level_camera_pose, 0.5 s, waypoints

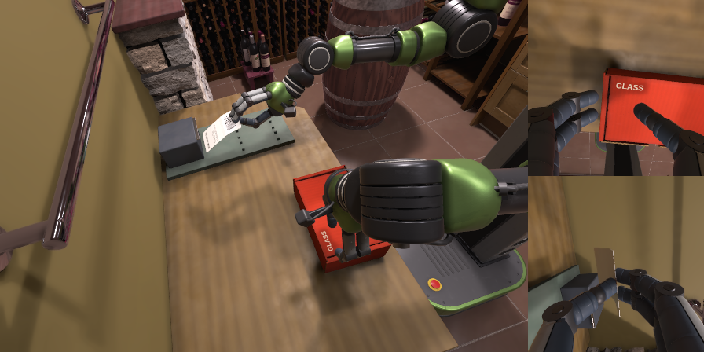R -117 418 516, -91 9 -40, -9 -100 -2, 0, tips 0 -6 143, 12 5 146, -12 5 146. L 82 459 208, -3 100 -1, -25 0 97, 39, tips 0 29 145, 12 -28 146, -12 -27 146. Base. Camera 1410, -10 78 61, 99 12 0
R471604379409509460491400498000t500500500i500500500m500500500 L521615302497600499475500597039t500500500i500500500m500500500 B500500500

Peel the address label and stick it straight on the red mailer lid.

R499604358409514461486401496000t500527482i500477486m500477486 L521615302497600499475500597040m500499500
